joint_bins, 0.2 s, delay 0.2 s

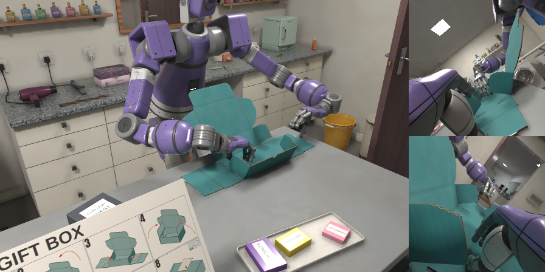R joints 49 35 -32 97 92 -69 -64, 440 -64 863, 2 35 -94, 2 94 35, 25, tips 16 28 123, 21 67 125, 4 68 125, -13 68 122. L joints 43 49 -21 71 134 -88 -99, 426 246 889, 3 -69 -72, -3 72 -70, 87, tips 16 3 125, 21 -97 127, 4 -101 126, -12 -102 122. Torso joints 447. Base. Camera 1214 -752 1467, -74 51 -44, 58 82 -3

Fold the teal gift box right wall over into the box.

128 127 127 128 127 129 129 148 128 128 128 128 128 128 128 128 128 128 128 128 128 127 128 134 127 132 132 227 128 128 128 128 128 128 128 128 128 128 128 128 128 128 128 128
